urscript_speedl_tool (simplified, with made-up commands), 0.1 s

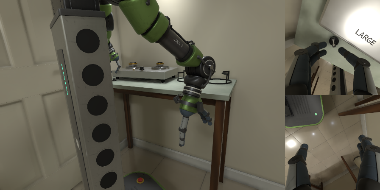R 178 305 530, 21 97 14, 80 -25 54, 126, tips 0 -75 146, 12 74 147, -12 74 147. L -247 159 1291, -10 100 1, 99 10 -14, 30, tips 0 24 145, 12 -23 147, -12 -23 147. Base. Camera 1056, -2 28 96, 100 6 0

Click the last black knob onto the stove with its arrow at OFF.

right: speedl(in_tool([0.000, 0.000, 0.000, 0.00, 0.00, 0.00]), a=5)
right: rq_move(0)
right: set_thumb([0.000, 0.000, 0.000])
right: set_index([0.000, 0.000, 0.000])
right: set_middle([0.000, 0.000, 0.000])
left: speedl(in_tool([0.000, 0.000, 0.000, 0.00, 0.00, 0.00]), a=5)
left: rq_move(195)
left: set_thumb([0.000, 0.000, 0.000])
left: set_index([0.000, 0.000, 0.000])
left: set_middle([0.000, 0.000, 0.000])
set_base([0.000, 0.000, 0.00])
